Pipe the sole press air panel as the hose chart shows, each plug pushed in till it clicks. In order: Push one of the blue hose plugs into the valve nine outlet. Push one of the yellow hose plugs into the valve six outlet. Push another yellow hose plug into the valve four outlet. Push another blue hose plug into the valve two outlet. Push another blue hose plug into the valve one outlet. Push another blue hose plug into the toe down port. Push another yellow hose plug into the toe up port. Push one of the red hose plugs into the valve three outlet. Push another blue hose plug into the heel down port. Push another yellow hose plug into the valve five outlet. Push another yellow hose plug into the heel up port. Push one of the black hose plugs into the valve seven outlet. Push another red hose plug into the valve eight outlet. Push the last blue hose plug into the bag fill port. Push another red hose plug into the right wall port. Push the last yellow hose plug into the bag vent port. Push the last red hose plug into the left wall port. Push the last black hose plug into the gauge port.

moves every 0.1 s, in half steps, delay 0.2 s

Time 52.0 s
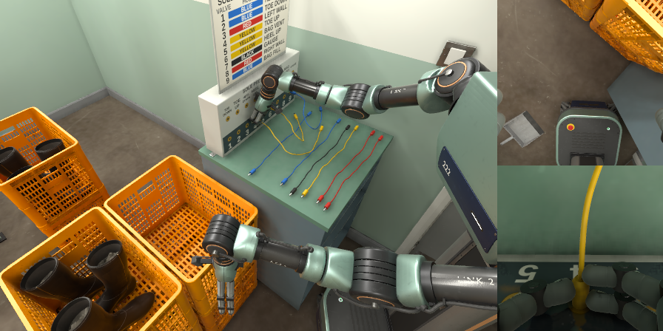C546 R506687494479597514442500418005t500488630i512510631m488511632e589635450 L482691324500600500507500600126t500575645i512426647m488426647e558638303

hold
R495496504t500520485m500481488
R500496500t500515489i500490492m500486491
R505498494t500503496i500499497m500497496
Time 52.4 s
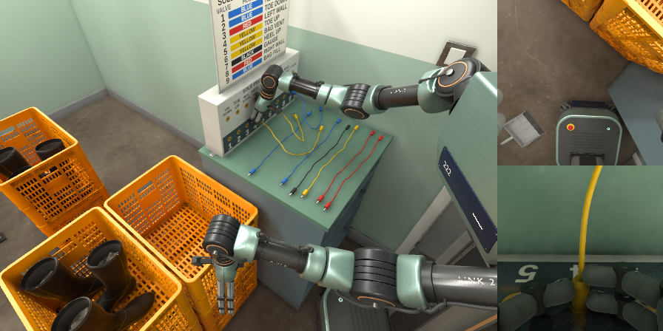C546 R506687494479597514442500418005t500488630i512510631m488511632e588635450 L482691323500600500507500600126t500575645i512426647m488426647e558638303

R510496491t500495499i500507500m500505499
R516486485t500494500i500508500m500506499
R520474482500498500500t500494500i500508501m500507500
R517466480500492500500i500504500m500503500
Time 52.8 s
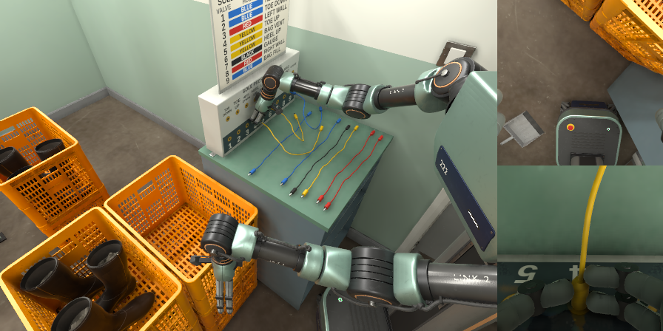C546 R506688494478596515442500418010t500486629i512512630m488513630e591636451 L481691324500600500507500600126t500575645i512426647m488426647e558638303

R516466477498484501500t500499500i500501500
R511464453496466501500
R506460427496450501500i500499500
R500466406497440503500
